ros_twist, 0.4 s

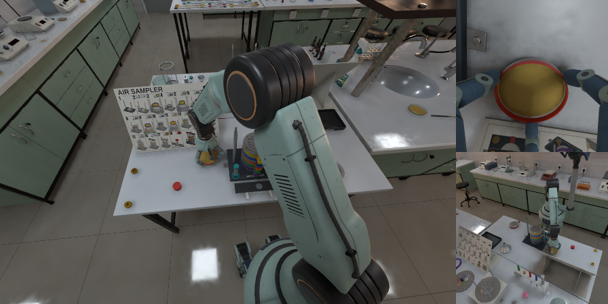R 469 199 33, 1 1 -100, 37 93 1, 84, tips 0 -50 147, 43 25 146, -44 25 147. Base. Head -12 56. Camera 43 195 679, 55 -12 -83, -21 -98 0

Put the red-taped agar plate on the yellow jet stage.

twist: {linear: {x: 0.017, y: -0.063, z: 0.192}, angular: {x: -0.01, y: -0.01, z: -0.13}}
gripper: {position: 0.068}
thumb: {thumb_x: 0.000, thumb_y: 0.004, thumb_z: 0.000}
index: {index_x: -0.005, index_y: -0.003, index_z: 0.000}
middle: {middle_x: 0.006, middle_y: -0.003, middle_z: 0.000}
cmd_vel: {linear: {x: 0.000, y: 0.000}, angular: {z: 0.000}}
head: {pan: 0.00, tilt: 0.00}
